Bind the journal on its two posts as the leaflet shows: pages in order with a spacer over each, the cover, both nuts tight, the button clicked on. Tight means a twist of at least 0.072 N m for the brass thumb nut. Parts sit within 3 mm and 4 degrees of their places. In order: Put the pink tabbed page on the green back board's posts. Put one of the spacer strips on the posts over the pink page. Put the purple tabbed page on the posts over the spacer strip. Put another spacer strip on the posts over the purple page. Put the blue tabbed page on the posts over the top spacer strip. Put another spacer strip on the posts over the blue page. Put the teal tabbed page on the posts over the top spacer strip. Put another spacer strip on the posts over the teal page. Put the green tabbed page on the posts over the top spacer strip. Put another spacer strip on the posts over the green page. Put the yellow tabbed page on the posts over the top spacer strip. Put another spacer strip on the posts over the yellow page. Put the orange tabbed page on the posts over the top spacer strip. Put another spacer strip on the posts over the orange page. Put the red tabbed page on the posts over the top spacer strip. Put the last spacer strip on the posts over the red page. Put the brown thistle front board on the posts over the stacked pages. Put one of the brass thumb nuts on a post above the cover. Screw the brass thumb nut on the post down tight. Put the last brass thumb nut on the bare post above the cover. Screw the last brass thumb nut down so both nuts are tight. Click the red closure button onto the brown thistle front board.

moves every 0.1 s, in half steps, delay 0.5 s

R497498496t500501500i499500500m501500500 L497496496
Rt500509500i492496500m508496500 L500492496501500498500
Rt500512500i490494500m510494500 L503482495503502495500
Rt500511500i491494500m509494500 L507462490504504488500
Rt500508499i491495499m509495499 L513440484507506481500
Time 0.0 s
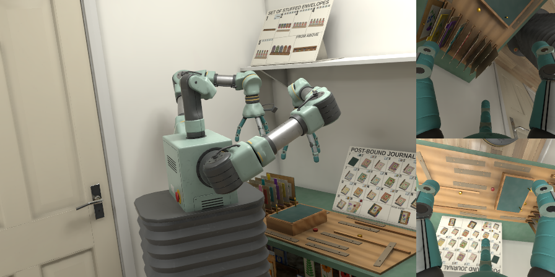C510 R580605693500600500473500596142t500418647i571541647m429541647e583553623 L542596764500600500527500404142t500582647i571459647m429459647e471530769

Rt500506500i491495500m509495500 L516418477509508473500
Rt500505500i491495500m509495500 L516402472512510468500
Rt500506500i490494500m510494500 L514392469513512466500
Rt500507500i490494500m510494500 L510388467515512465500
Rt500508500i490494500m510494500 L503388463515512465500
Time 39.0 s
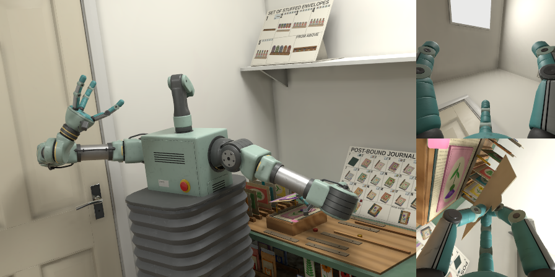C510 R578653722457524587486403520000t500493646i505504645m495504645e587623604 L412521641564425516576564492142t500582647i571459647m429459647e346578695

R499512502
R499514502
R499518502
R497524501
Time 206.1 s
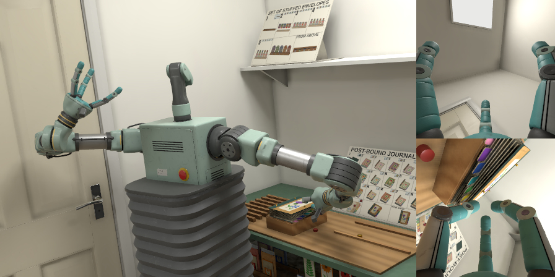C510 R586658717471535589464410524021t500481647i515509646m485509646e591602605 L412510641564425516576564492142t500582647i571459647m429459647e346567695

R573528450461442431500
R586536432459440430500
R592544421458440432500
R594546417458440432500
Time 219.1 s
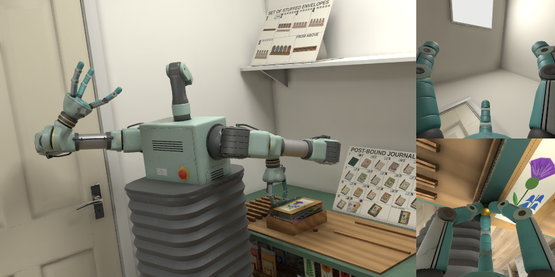C510 R554662740499600497538498408012t500487646i512507646m487507646e598603687 L411510641564425516576564492142t500582647i571459647m429459647e346567695

R501498498498632499500e501504494
R501498498500632500500e503498495
R502498496501630498500e503500495
R500498496500630500500e502500496
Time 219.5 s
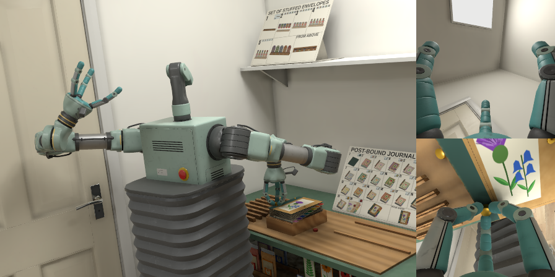C510 R554662739497600499461498408012t500487646i512507646m487508646e597610684 L412510641564425516576564492142t500582647i571459647m429459647e346567695

R499498497500630500500e501498498
R499498497500632500500e502494501
R499498497500630500500
R499498497500630500500
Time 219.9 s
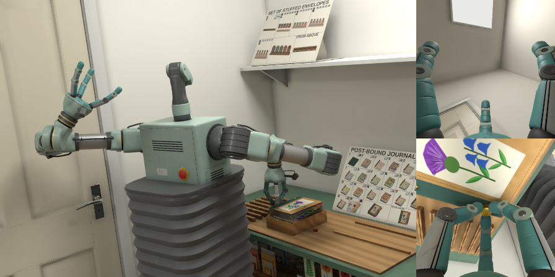C510 R555662739497600501407497464012t500487646i513507646m488508646e597610683 L412510641564425516576564492142t500582647i571459647m429459647e346567695

R499498497500624500500
R499498497500590500500
R498498499500548500500t500507497i488494494m510493494
R501498498500516500500t500502499i496498498m504497498
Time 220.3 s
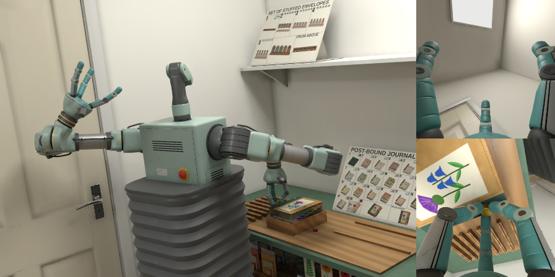C510 R554662739498600503405498532012t500487646i513507646m488508646e598610682 L411510641564425516576564492142t500582647i571459647m429459647e346567695

R501498498500506500500t500499500i501500500m499500500
Rt500498500i502501500m498501500
Rt500497500i502502500m497502500
Rt500497500i502502500m497502500
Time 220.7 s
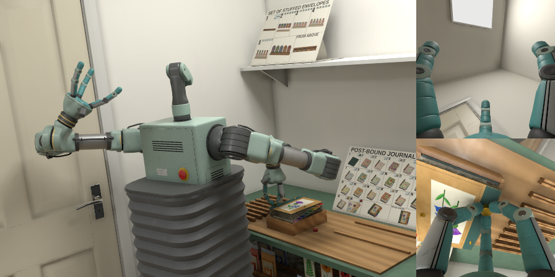C510 R554662739501600503460498592012t500487646i513507647m488508646e596615683 L411510641564425516577564492142t500582647i571459647m429459647e346567695

Rm498501500
Rt500498500m499500500
R498498499500492500500t500498500
R498498499500454500500
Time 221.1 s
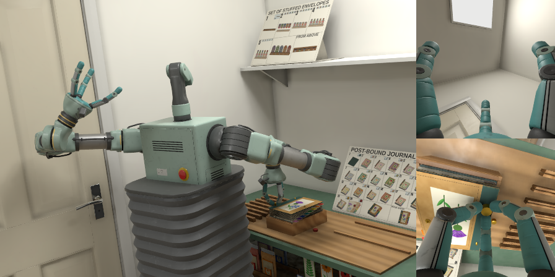C510 R554662739501600503468498595016t500485647i515508647m486509646e595616683 L412510641564425516576564492142t500582647i571459647m429459647e346567695

R500498500500410500500
R501498498500378500500
R500498500500366500500
R498498499500364500500m499500501
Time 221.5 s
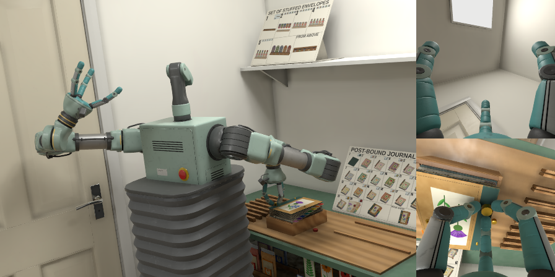C510 R555662739501600503468498595021t500482647i517510647m484510646e595616682 L412510641564425516576564492142t500582647i571459647m429459647e346567695

R500496500500364500500
R501496498498364499500
R500496500498364499500
R498498499497364501500
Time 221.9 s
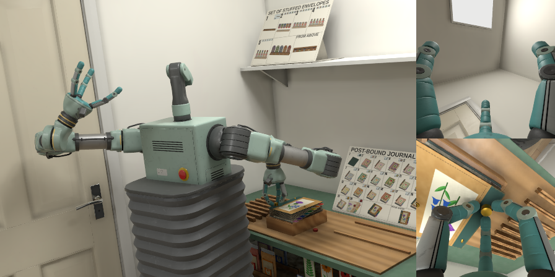C510 R554662739500600503439498579022t500481647i517510647m484510646e597612683 L412510641564425516576564492142t500582647i571459647m429459647e346567695

R498498499499366502500
R500498500499366502500
R500496500500364500500
R498496499500364500500
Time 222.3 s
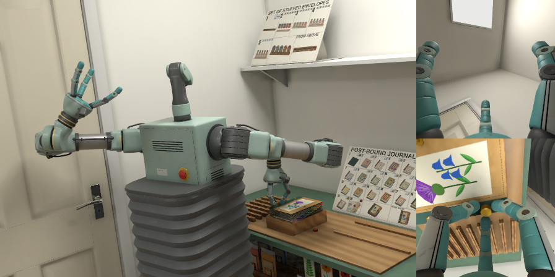C510 R555662739498600502400498498023t500481647i517510647m483510647e600603684 L412510641564425516576564492142t500582647i571459647m429459647e346567695

R498498499500364500500
R499498497499364502500
R499498497499364502500
R499496497500364500500
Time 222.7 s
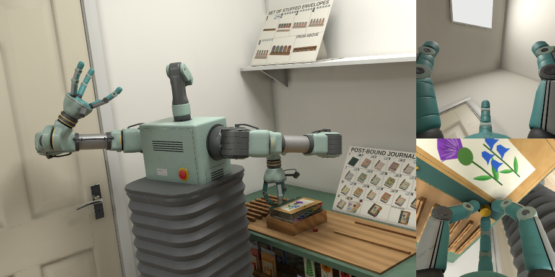C510 R554662739498600499434497425023t500481647i517510647m483510647e601595687 L412510642564425516576564492142t500582647i571459647m429459647e346567695

R498498499500364500500
R498498499500364500500
R498498499500364500500
R499496497500364500500
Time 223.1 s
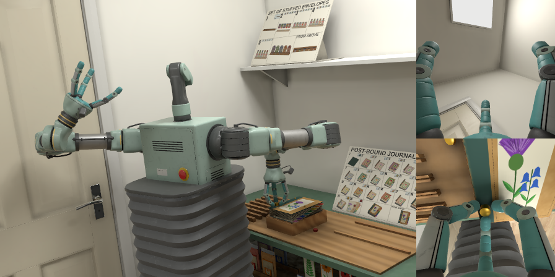C510 R554662739500600497510497401023t500481647i517510647m483510647e600587690 L412510641564425516576564492142t500582647i571459647m429459647e346567695

R499496497500364500500
R501498498497364501500
R498498499497364501500
R498498499498364499500
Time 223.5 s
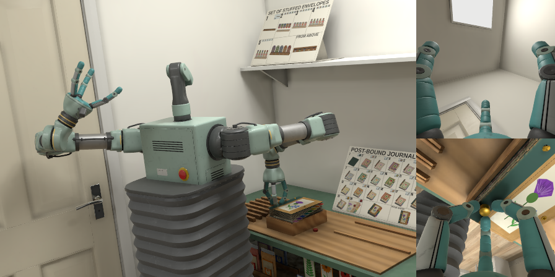C510 R554662739502600497580497441023t500481647i517510647m483510647e599579694 L412510641564425516576564492142t500582647i571459647m429459647e346567695

R499496497500364500500
R501496498500366500500
R501498498499372502500t500504500i495497500m505498500
R501500498499408502500t500505500m505497500
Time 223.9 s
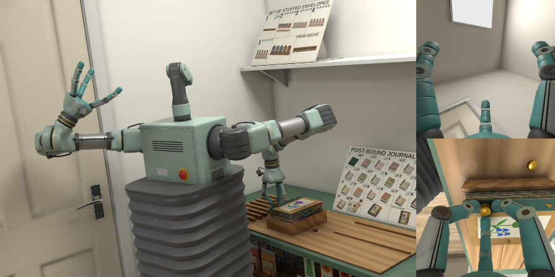C510 R554662739503600499600497509023t500481647i517510647m483510647e598572696 L412510642564425516576564492142t500582647i571459647m429459647e346567695

R499500497500450500500t500505500i494497499m505497499
R499498497500482500500t500501500i499499499m505497499
R501498498500502500500m505497500
R501498498500544500500t500505498i493495497m506497497
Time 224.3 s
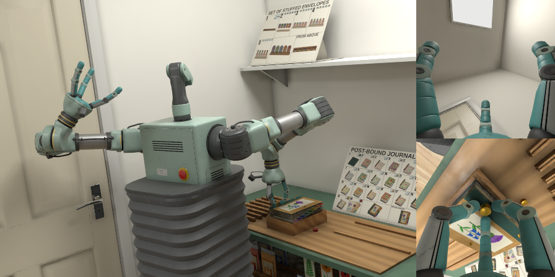C510 R554662739503600501552497585023t500481647i517510647m483510647e596566698 L412510642564425516576564492142t500582647i571459647m429459647e346567695

R498498499500590500500t500509496i488492494m510495494
R498498499500624500500t500510495i487492493m510494493
R498498499500634500500i487492493
R499498497500636500500t500511495i486492492m511492493
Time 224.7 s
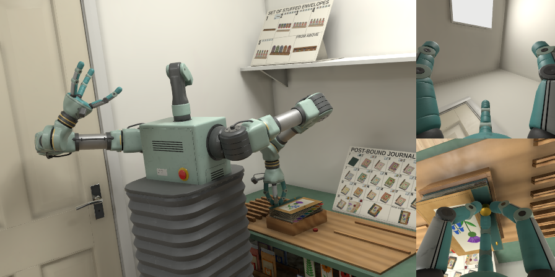C510 R554662739502600502513497599015t500484647i513509647m487507647e595563699 L411510642564425516576564492142t500582647i571459647m429459647e346567695

R498496499501636498500t500512494i484491491m513492492
R498496499501636498500m514491492
R500496500500636500500t500512494
R501496498500636500500
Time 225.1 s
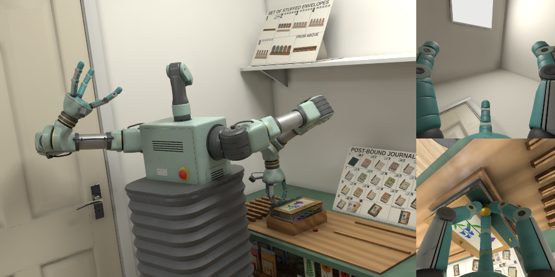C510 R554662739503600501552498585012t500485647i513507647m489507646e596566698 L412510642564425516576564492142t500582647i571459647m429459647e346567695

R501496498500636500500
R501496498501636498500
R500496500501636498500
R500496500501636498500
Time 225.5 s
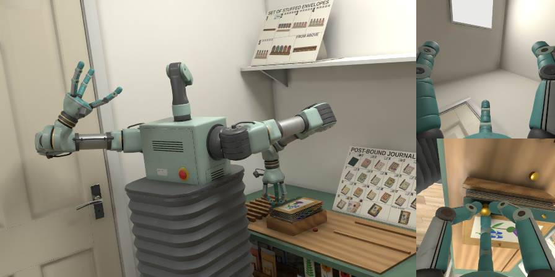C510 R554662739503600498598497519012t500485646i512507647m489507646e598573696 L412510642564425516576564492142t500582647i571459647m429459647e346567695

R500498500500636500500
R501498498500636500500
R501498498500636500500
R501496498501636498500
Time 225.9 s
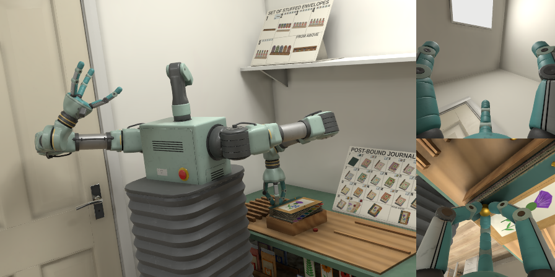C510 R554662739501600497580497441012t500485646i511507647m488506647e599580693 L412510641564425516576564492142t500582647i571459647m429459647e346567695

R501496498501636498500
R500496500500636500500i487490491m515491490e500538482
R500498500500636500500
R501498498500636500500
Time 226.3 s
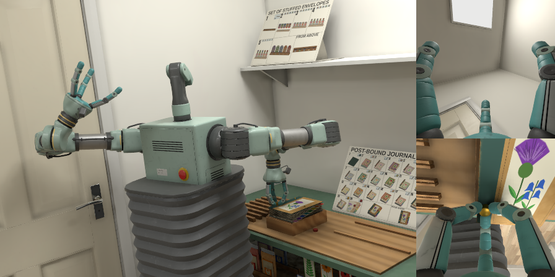C510 R554662739498600497511497401012t500485646i511508647m488506647e600588690 L411510641564425516576564492142t500582647i571459647m429459647e346567695

R501498498501636498500
R501498498500636500500
R501498498500636500500
R501498498500636500500
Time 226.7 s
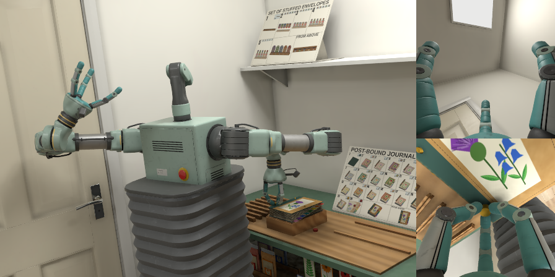C510 R554662739497600499434497425012t500485646i511508647m488507647e601595686 L411510641564425516576564492142t500582647i571459647m429459647e346567695

R499496497500636500500
R498496499500636500500i485490491m513490491
R499496497500630500500
R498498499501592498500
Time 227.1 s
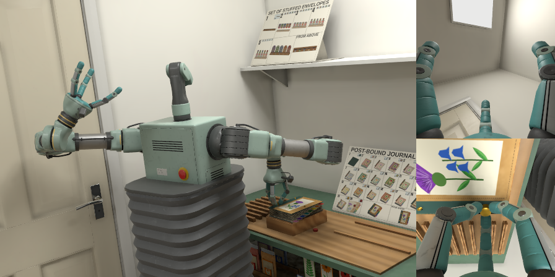C510 R554662739497600502400498498012t500486646i512507647m489507646e600603684 L411510641564425516576564492142t500582647i571459647m429459647e346567695

R499496497501550498500t500509496i488493494m510492494
R498496499500518500500t500503499i496498498m503497498
Rt500499500i501500500m499501500
R499496497500502500500t500498500i502501500m498501500
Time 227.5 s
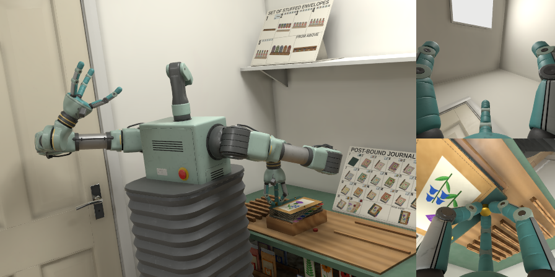C510 R554662739499600503431497573012t500486646i513507647m489507646e597611683 L412510642564425516576564492142t500582647i571459647m429459647e346567695

Rt500497499i503501499m498502499
Rt500497499m498501499
Rt500498500i502501500m498501500
Rm497501500
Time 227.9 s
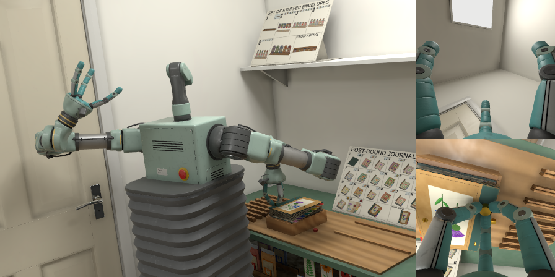C510 R554662739501600503467497594013t500485647i513507647m489507646e596615683 L412510642564425516576564492142t500582647i571459647m429459647e346567695

R498498499500494500500i501501500
R500498500500458500500m498501501
R500498500500416500500
R501498498500384500500
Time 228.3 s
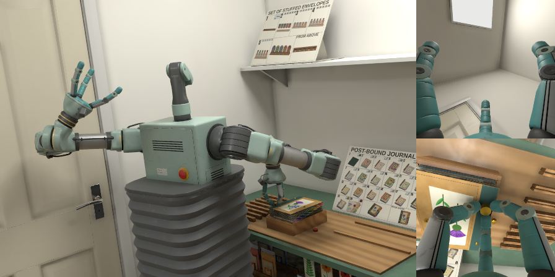C510 R554662739501600503468497595019t500482646i516508646m486508646e596615683 L412510641564425516576564492142t500582647i571459647m429459647e346567695

R499498497500374500500
R499496497500372500500
R500496500498372499500
R500498500498372499500
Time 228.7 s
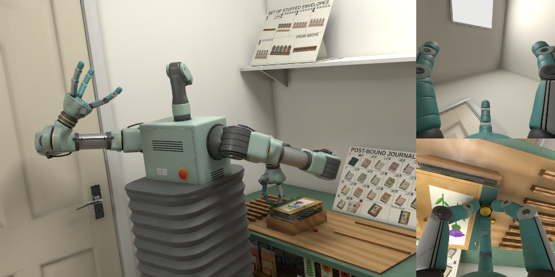C510 R554662739501600503462497593022t500481647i517509646m484509646e596614683 L412510641564425516576564492142t500582647i571459647m429459647e346567695

R500498500497374501500
R499498497499374502500
R500496500499372502500
R498498499500372500500
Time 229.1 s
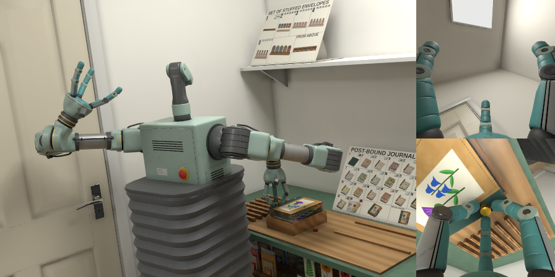C510 R554662739499600503410498544023t500481647i517509646m483510647e599607683 L412510641564425516576564492142t500582647i571459647m429459647e346567695

R498496499500372500500
R499498497500372500500
R499496497499372502500
R498498499499372502500
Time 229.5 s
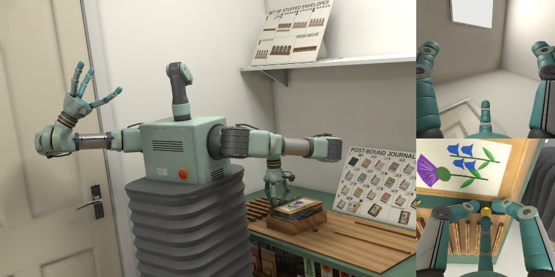C510 R554662739498600500403498478023t500481647i517509646m483510647e600599685 L412510641564425516576564492142t500582647i571459647m429459647e346567695

R498498499500374500500
R500498500500374500500
R499496497500372500500
R499496497499372502500
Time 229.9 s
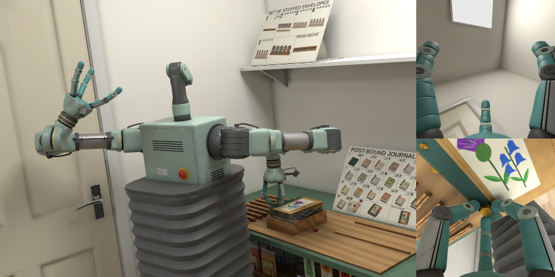C510 R554662739498600498455497411023t500481647i517509646m483510647e600591688 L412510641564425516576564492142t500582647i571459647m429459647e346567695

R499498497500372500500
R498498499500372500500
R498498499500372500500
R498496499500372500500
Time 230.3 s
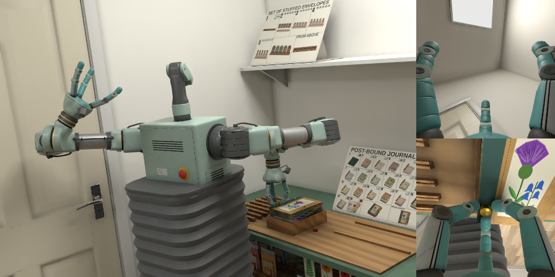C510 R554662739500600497530497405023t500481647i517509646m483510647e600584692 L412510642564425516576564492142t500582647i571459647m429459647e346567695

R499498497499374502500
R501496498500372500500
R501498498498372499500
R501496498498372499500
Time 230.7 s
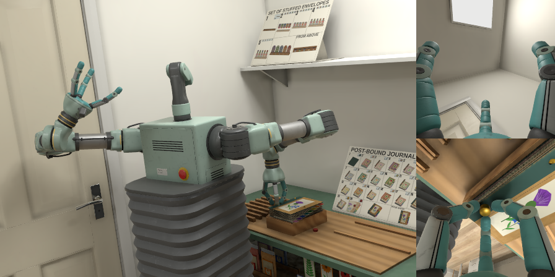C510 R554662739503600497589497454023t500481647i517509646m483510647e599577695 L412510641564425516576564492142t500582647i571459647m429459647e346567695

R499498497498374499500
R499498497499374502500
R499498497499380502500t500504500i497499500m504498500
R501498498500414500500t500505500i496498500m505497500
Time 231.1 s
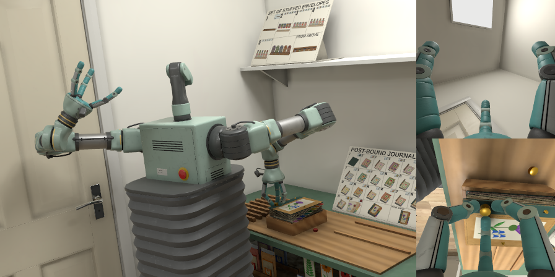C510 R554662739503600499596497529023t500481647i517509646m483510647e597571697 L412510642564425516576564492142t500582647i571459647m429459647e346567695

R499500497500452500500t500505500
R498500499500482500500t500500499i496498500m505497500
R500500500500500500500t500499500i500501500m505497500
R500498500500544500500t500505498i495497498m506496497
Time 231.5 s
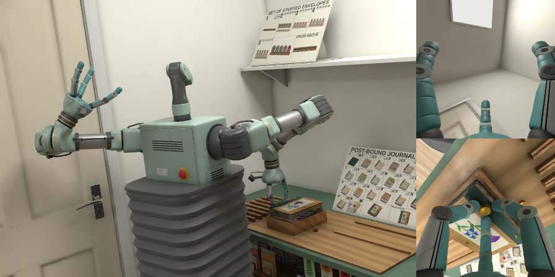C510 R554662739503600502548497588023t500481647i517509646m483510647e595564699 L412510642564425516576564492142t500582647i571459647m429459647e346567695

R499498497500590500500t500511496i491494494m510494493
R498498499500624500500i490494494m510494493
R498498499500634500500i489494494m511493493
R500498500500636500500t500511495i488493494m512492493
